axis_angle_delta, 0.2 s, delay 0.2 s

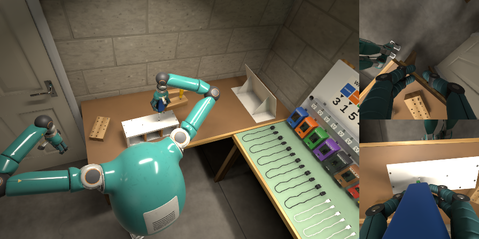R 345 -261 259, 1 -1 -100, 16 99 0, 35, tips 0 -26 145, 12 25 146, -12 27 146. L 357 338 177, 1 0 -100, 84 54 1, 14, tips 0 16 146, 12 -15 147, -12 -15 147. Base. Camera -427 189 1234, 50 -40 -77, -50 -86 12

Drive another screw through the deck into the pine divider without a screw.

right position: 0.0 -0.1 -1.3; rotation: 0.09 0.70 -0.71 1.2; gripper: 2.1; thumb: 0.0 3.5 -1.7; index: 0.0 -2.8 -1.1; middle: 0.0 -3.0 -1.2
left position: 0.1 -0.1 0.0; rotation: 0.68 0.72 0.12 0.1; gripper: 1.4; index: 0.0 0.0 0.0; middle: 0.0 0.1 0.0
base: 0.0 0.0 0.0
